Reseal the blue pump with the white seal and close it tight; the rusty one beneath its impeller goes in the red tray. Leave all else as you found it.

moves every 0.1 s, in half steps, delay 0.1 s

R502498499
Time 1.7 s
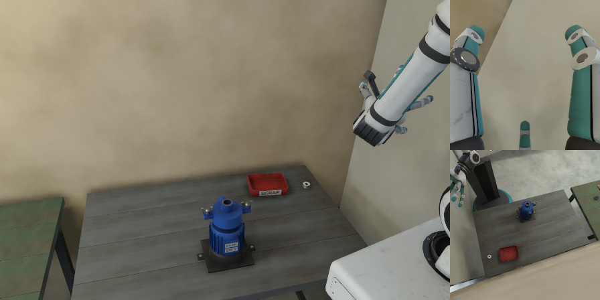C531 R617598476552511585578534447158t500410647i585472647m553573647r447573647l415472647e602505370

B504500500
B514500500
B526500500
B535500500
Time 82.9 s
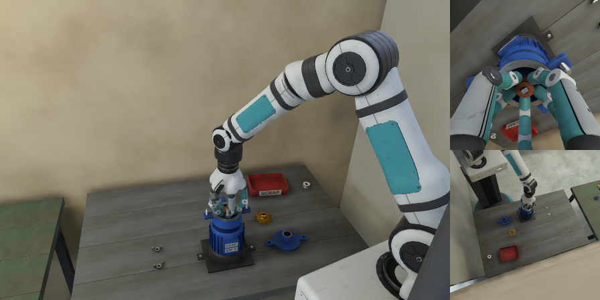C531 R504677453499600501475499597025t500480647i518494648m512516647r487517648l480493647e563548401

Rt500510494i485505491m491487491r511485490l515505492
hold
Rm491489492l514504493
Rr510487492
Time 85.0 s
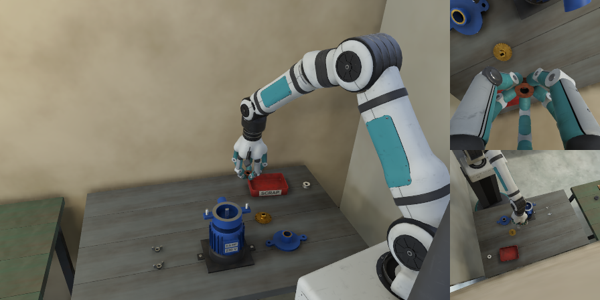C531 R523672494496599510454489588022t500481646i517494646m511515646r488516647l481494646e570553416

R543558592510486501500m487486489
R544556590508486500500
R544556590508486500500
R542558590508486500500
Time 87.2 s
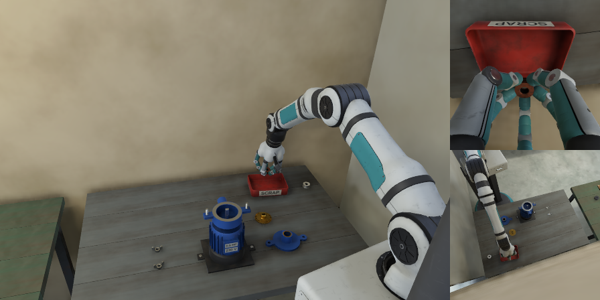C531 R545703544492597523432478570022t500481646i517494646m511515646r488516647l481493646e575588447

R506536493t500506497i492503496m493494496r509491494l510503495
R507548492m493495496r508491494
R504554493t500505497i492503496l509502495
R503548497m493495496r507491494l509502496
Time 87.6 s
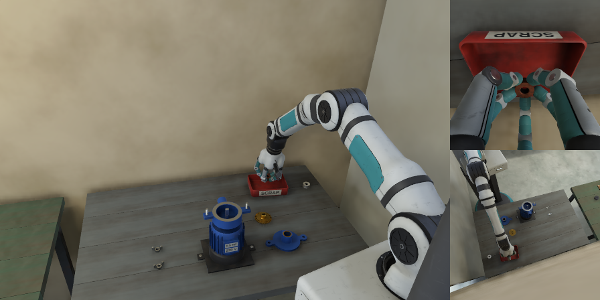C531 R545712543492597523432478570023t500481646i517494646m511515646r488516647l481494645e575592448

R501534498t500505498i493503497m494495497r507492495
R501520498
R500508500
Rt500504498i495502497m495497497r505494496l506501497
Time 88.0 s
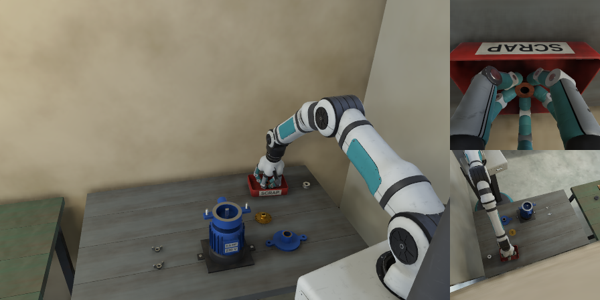C531 R545718543492597523432478570023t500481646i518494647m512515646r488516647l481494646e575597450

Rt500501500i498501499m498499499r502498499l502500499
Rt500499500i500499500m500500499r499500500l499500500
Ri501499500m501500500
Rt500498500m501500500r500500499l499499500
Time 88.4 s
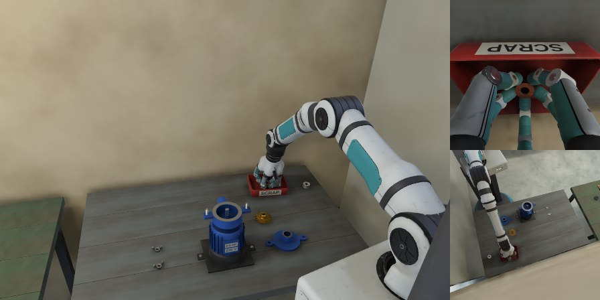C531 R545718543493597523432478570025t500480646i518494647m512516646r487517647l479494646e574598450

Ri502499500m500501500r500501500
Rt500495501i504499500m501503500r498503500l497499500
Rt500492501i508497500m503505500r496506500l495498500
Rt500491501i509497500l496499500
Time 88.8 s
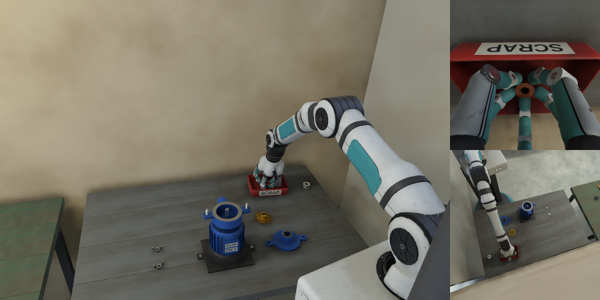C531 R545719543492597523432478570028t500478645i521493646m514519646r487517646l477492646e574598450

Rt500490502i508497500r495507500
Rt500491503i506498501r495508501
Rt500494503i503499501r496506502
Rt500499501i498501499m498497499r500500501l502501499
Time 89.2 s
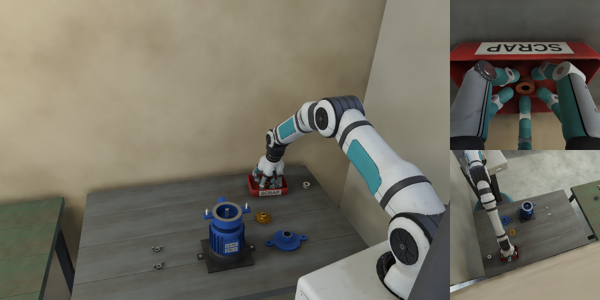C531 R545718543492597524432478570036t500473645i528491646m516521647r485520645l475492646e574597450

R503504497t500503499i492503497m495493496r504495498l507502497
Rt500506497i487504495m493490494r507491496l511504495
Rt500506498
Rt500504499m496495498r504494498
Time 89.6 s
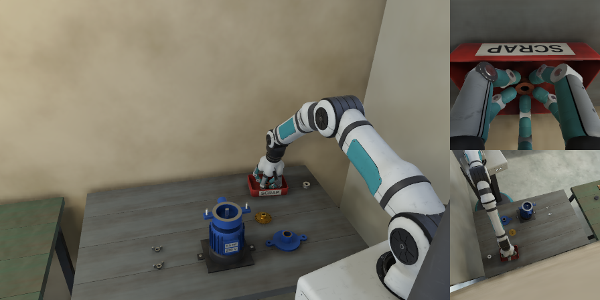C531 R545719543493597523432478570024t500477644i520493643m511515643r489515643l481494643e574597450

Rt500495503i507498504m505508504r493508504l492497504
Rt500493503i509498504m507510505r492510505l491497504
R502498499t500493503i509497504m507511504r491512505l490497504
R502492499t500493504i503499502m503504502r495506503l497499502
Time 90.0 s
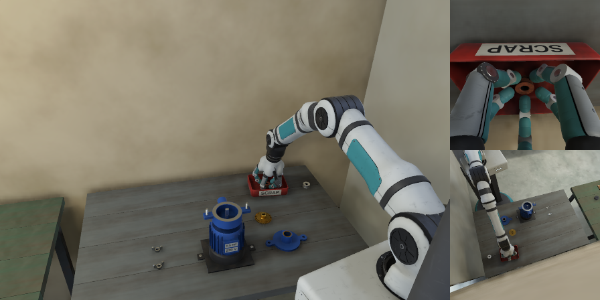C531 R545718543492597523432478570035t500475645i526492646m517523647r486519646l473491647e575597450

R502482499t500494503m500499500r496506502l501500500
R502460501t500495502i499500500m498497499
R502440501500502500500t500500499r500501500
R511434499498504501500t500503499i499500499r502498499
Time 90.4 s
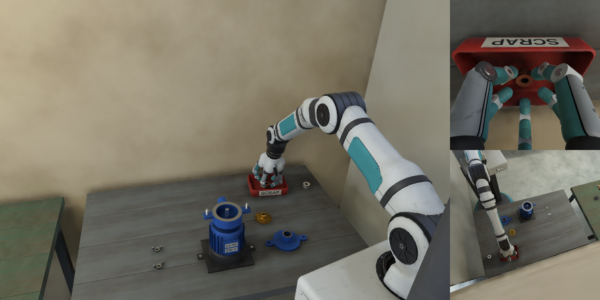C531 R545713543492597523432478570044t500469648i527491647m517522647r482525648l474491647e575595449

R521444498496506501500r502497499
R543462502491514502500
R565480505487522500500
R589492508485530502500
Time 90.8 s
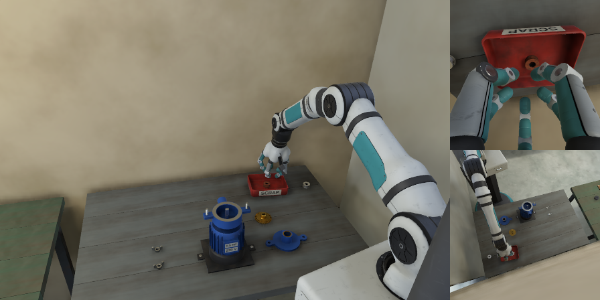C531 R552703543493598519438481576039t500473647i526491647m516522647r484523647l474491647e578588447

R604496508481536501500
R608496507482538499500
R602496507482536497500
R586496505486530498500
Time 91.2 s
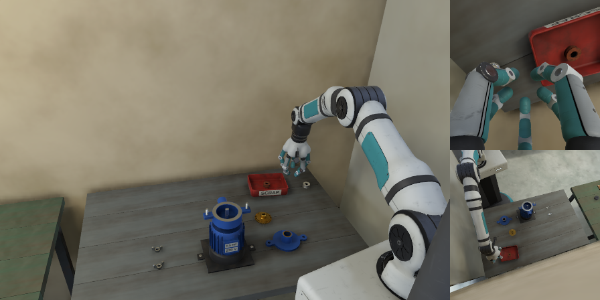C531 R573702545497600508460492591038t500473647i526491647m516522647r484522647l474491647e587591450

R568498504489524497500
R546498501492516498500
R527500500494510498500
R513498500
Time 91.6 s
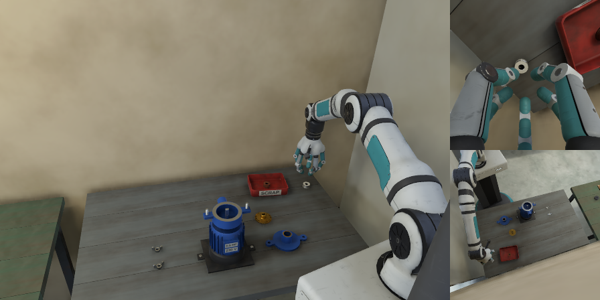C531 R586702546499600500475500597038t500473647i526491647m516522647r484522647l474491647e593597453

hold
hold
hold
R499506496
R500520494
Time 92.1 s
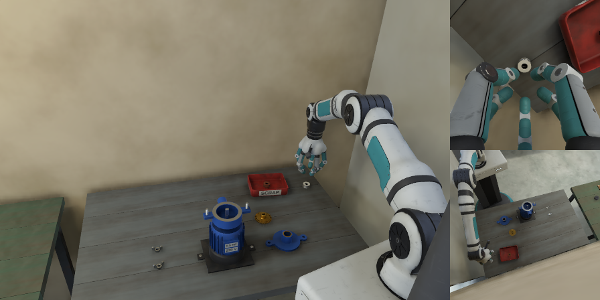C531 R587703546499600499476500597038t500473647i526491647m516522647r484522647l474491647e594598453

R498542491
R498556491502500499500
R498558493
R499550496t500503500i498501500m499499500r501498500l502501500
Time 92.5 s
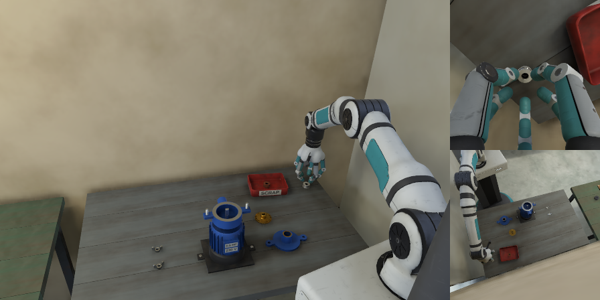C531 R587712545500600500476500597038t500473647i526491647m516522647r484522647l474491647e594601454

R501538498t500506500i495502500m497496500r503496500l505502500
R501522498t500506500r503496500l505502500
R501510498t500506500i495502500m497496500r503496500l506502500
Rt500506500i495502500m497496500r503495500l506502500
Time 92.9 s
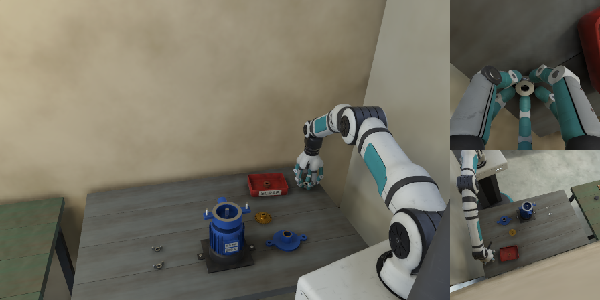C531 R587720545500600500476500597029t500478647i522493647m514519647r486519647l478493647e593607455

Rt500506500i495502500m497496500r503495500l506502500
Rt500501499i495502499m500500499r501499499l504501499
Rt500504498i496501498m497497498r503496498l505501498
Rt500507496i492502496m494492496r506492495l509503495
Rt500511495i488503494m492488494r509488493l513504493
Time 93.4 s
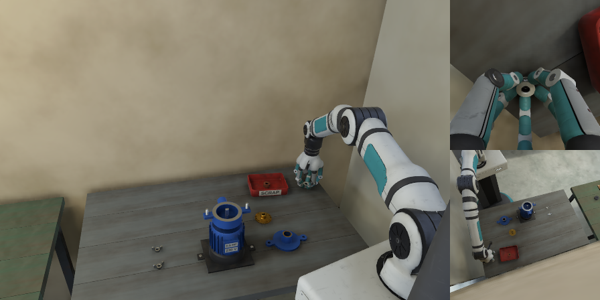C531 R587720545500600500476500597025t500481647i519494647m513518647r487517647l482494648e593607455

Ri487503493m492488493l513504492
R499496496t500510495
R499486496m491489493r508489493
R501472498i488504493m491490493
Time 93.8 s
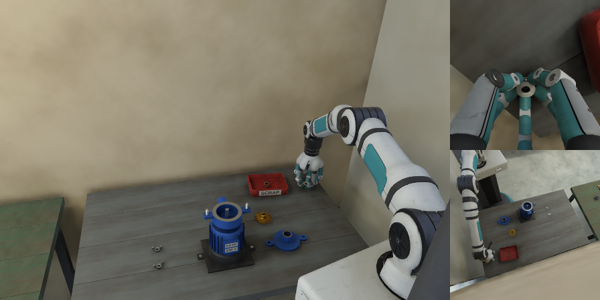C531 R587720544500600500476500597023t500482647i518494647m512516647r488516647l482494647e593607455

R501452498
R496436493
R482432478
R466440461
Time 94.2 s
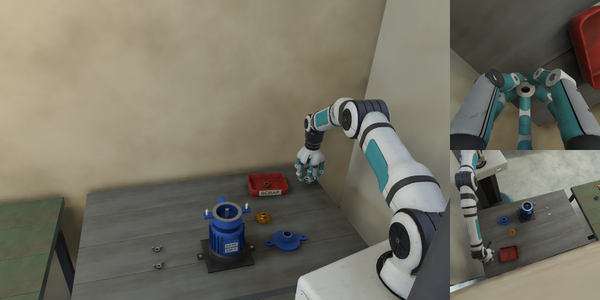C531 R587711544500600500476500597023t500482647i518495646m512516647r488516647l482494647e593600454

R445442438
R434440422
R424436413
R421434410
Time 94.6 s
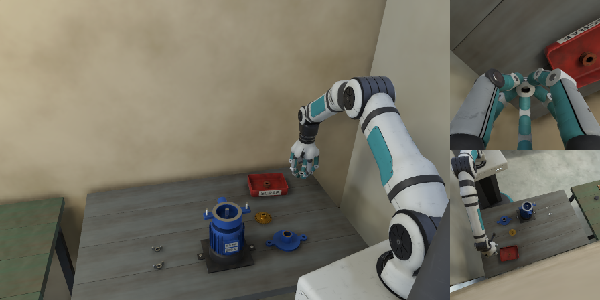C531 R576698532500600501476499597023t500482647i518495646m512516647r488516647l482494647e588581446

R419434409
R421434408
R421434410
R421434410
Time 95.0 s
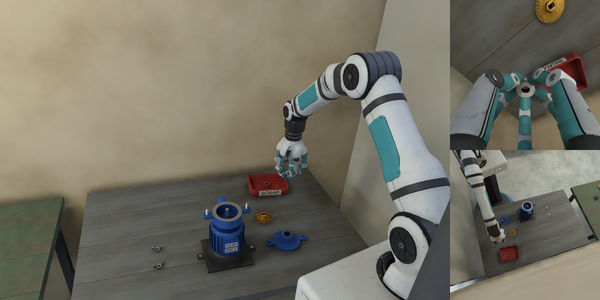C531 R559685513500600501476499597023t500482647i518495646m512516647r488516647l482494647e581563432

R421434410498500501500
R421436410
R419444407
R416452404
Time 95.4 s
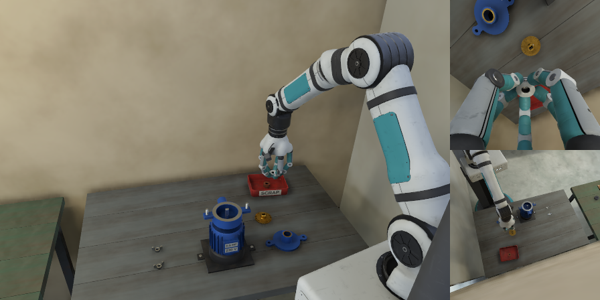C531 R542671494500600501476499597023t500482647i518495646m512516647r488516647l482494647e577551417

R413464401
R413476401
R415490401
R417498406i488502494m492489493r510490493l512505494
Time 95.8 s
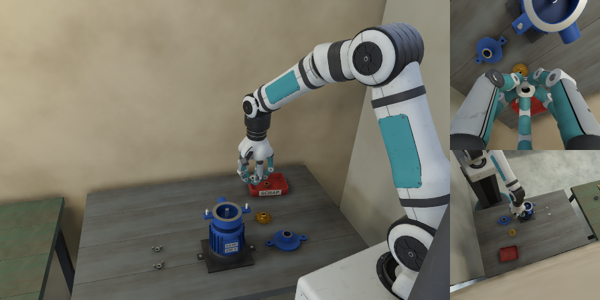C531 R523664473500600501476499597023t500482647i518495646m512516647r488516647l482494647e573545404

R430500421
R446500436
R465500456
R479500473
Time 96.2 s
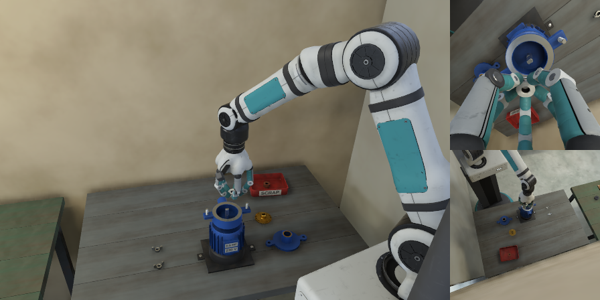C531 R507664456500600501476500597023t500482647i518494646m512516647r489517647l482495647e569544397

R491498487t500507497i492503496m493493496r506492495l509502496
Rl509501496
Rm492493495r506491495
hold
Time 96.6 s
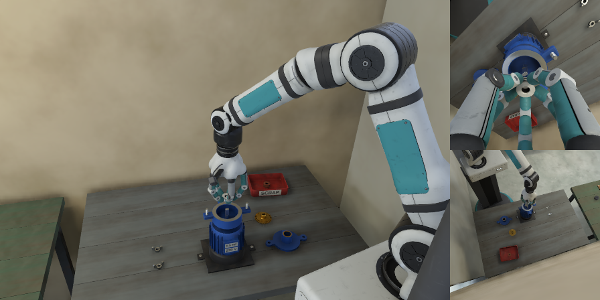C531 R504664452500600500476500597023t500482647i518494647m512516647r488517647l482495647e568544396

hold
hold
R504500499
R506500500
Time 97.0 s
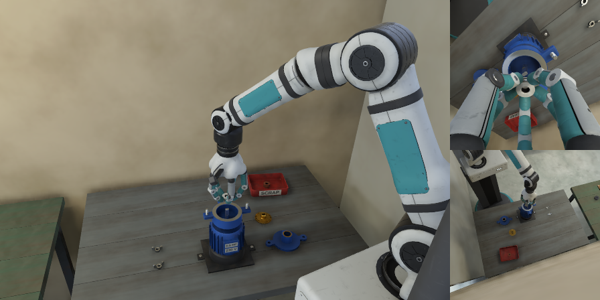C531 R504664452500600500476500597023t500482647i518494647m512516647r488516647l482494647e568544396

Rt500508496l510503495
Rm493492495
hold
Rt500509496i491503495r508491494
R502502501t500512493i486504492m490487491r511487491l515505491
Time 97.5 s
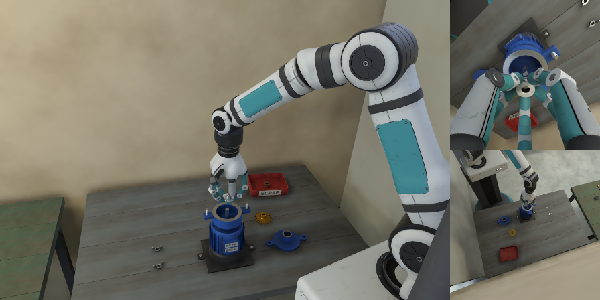C531 R504664452500600500476500597023t500482647i518494647m512517647r488516647l482494647e568544396

R502510501t500514492i483505490m488485489r512484489l518506489
R502522499t500515492i482505490m488484489r513484489l519506489
R502532499m487484488r513483488
R502532499i482505489
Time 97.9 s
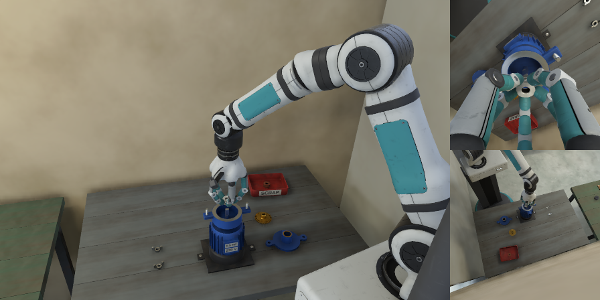C531 R504668452500600500476500597022t500483647i518495646m512516646r488516647l482495647e567545397

R502526499
R502518499l519506489
R502514499
R504510499
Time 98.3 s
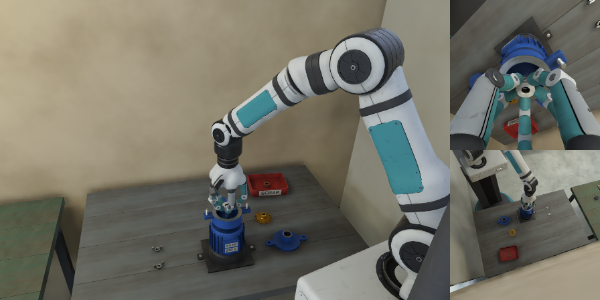C531 R504673453500600500476500597022t500482647i517495646m512516646r488516647l482495647e564547399

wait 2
R502498499
hold
R502502499t500512494i487504493m489488492r511487491l515504492
R502506499t500509496i490503495m491490494r509489493l512503494
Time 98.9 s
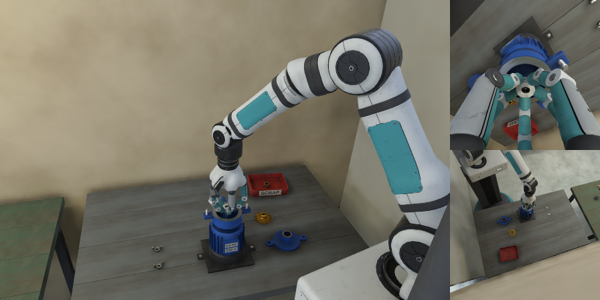C531 R504674453500600500476500597022t500482647i517495646m512516646r488516647l482495647e564547400

R502510499t500505498i495502498m495495497r505494497l506502497
R502510499t500501500i499500500m500499500r500499500l500501500
R502508499t500500499i500500499m500500499r500501500l499500500
Rt500500499i500500499m500500499r500500499
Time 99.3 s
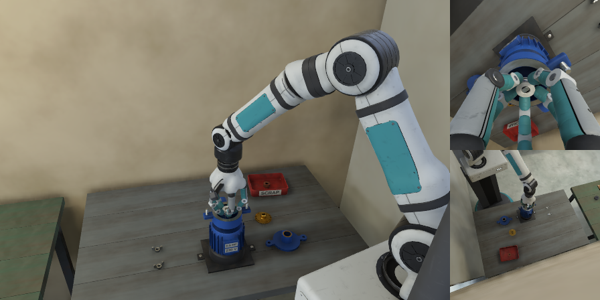C531 R504677452500600500476500597025t500481648i519494647m513517647r487517648l481494647e563548401

R502496501t500499499i500500499m500500499r500500499l500500499
R502488501i501500500m500501500r500501500l499500500
R502482501t500495500i504498500m503504500r497504500l496498500
R502478501t500494499i505498500l495498499
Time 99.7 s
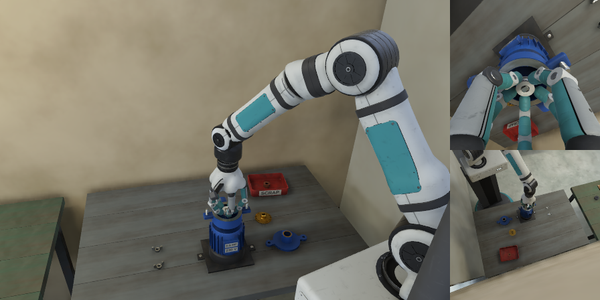C531 R504676453500600500476500597027t500480647i520494646m513518647r486518647l480494647e563548401

R502482501t500496500i504498500m502502500r499502499l497499499
Ri501499500r501500500
Rm499499500r501499500
hold
hold
